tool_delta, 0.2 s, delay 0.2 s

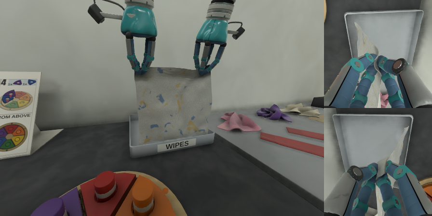R 133 -27 376, -9 94 33, -50 24 -83, 0, tips 0 -6 124, 9 0 125, 0 5 128, -7 0 126. L -60 -25 319, -10 94 32, -86 -24 45, 0, tips 0 5 124, 8 0 125, 0 -7 125, -8 0 126. Base. Camera 242, 0 27 96, 100 0 0

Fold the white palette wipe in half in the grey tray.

Rt500519488i474500481m500466477r530500478 L500500500t500480487i473500479m500530479r530500477 B500500500
